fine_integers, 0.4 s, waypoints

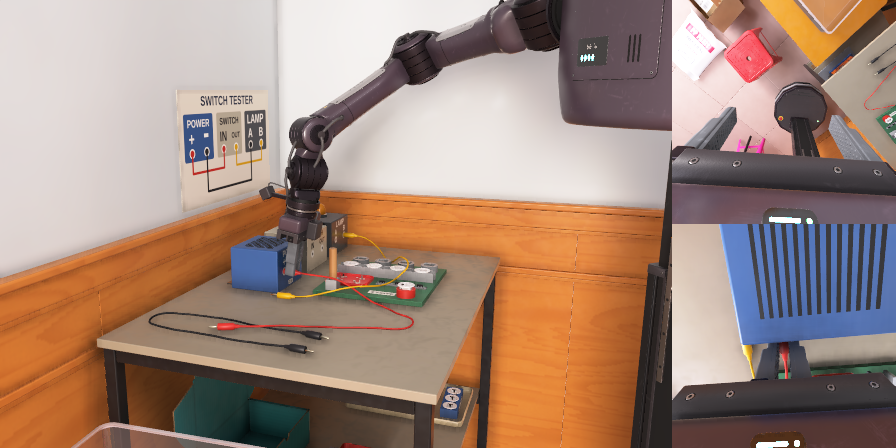R 459 -508 48, 13 -12 -98, -65 -76 0, 11. L 487 202 523, 0 0 -100, 0 -100 0, 110. Base. Camera 814 724 413, -34 -92 -21, -94 34 0
45936,-50808,4776,28746,-10721,2581,1090,48728,20180,52270,-31400,6,38,11000,0,0,0

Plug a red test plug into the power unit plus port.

45792,-50703,4751,28761,-10716,2536,2132,48677,20218,52281,-31411,4,46,11000,-15,14,-1
